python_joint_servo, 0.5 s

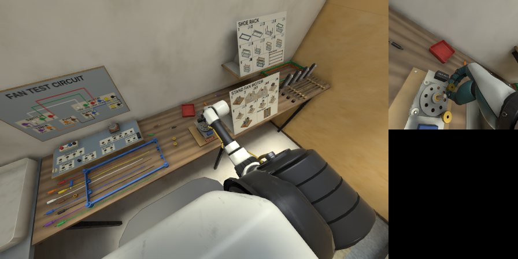R joints 8 21 93 12 -65 15, 488 -373 894, 0 1 -100, 98 -22 0, 16, tips 16 31 124, 24 62 125, 6 62 125, -10 43 56, -22 42 51. Torso joints 459. Base. Head -29 55. Camera 53 -37 1553, 50 -28 -82, -49 -87 0
arm.servo_j([0.131, 0.365, 1.630, 0.214, -1.128, 0.261])
arm.gripper.move(0.016)
arm.move_thumb(0.016, 0.031, 0.124)
arm.move_index(0.024, 0.062, 0.125)
arm.move_middle(0.006, 0.062, 0.125)
arm.move_ring(-0.010, 0.043, 0.056)
arm.move_little(-0.022, 0.042, 0.051)
torso.move(0.459)
base.move(0.000, 0.000, 0.000)
head.move(-0.507, 0.958)

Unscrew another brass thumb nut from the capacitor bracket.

arm.servo_j([0.342, 0.101, 1.326, -0.520, -1.481, 1.275])
arm.gripper.move(0.020)
arm.move_thumb(0.015, 0.029, 0.124)
arm.move_index(0.023, 0.064, 0.125)
arm.move_middle(0.006, 0.064, 0.124)
arm.move_ring(-0.011, 0.042, 0.056)
